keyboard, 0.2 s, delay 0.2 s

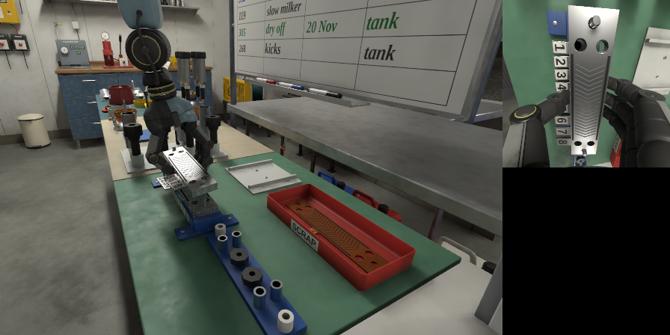R -165 281 656, 17 98 8, 86 -19 47, 51, tips 0 -38 175, 30 37 178, 0 37 178, -30 37 178. Base. Camera 380, 1 40 92, 100 -1 0

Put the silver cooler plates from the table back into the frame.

> x15
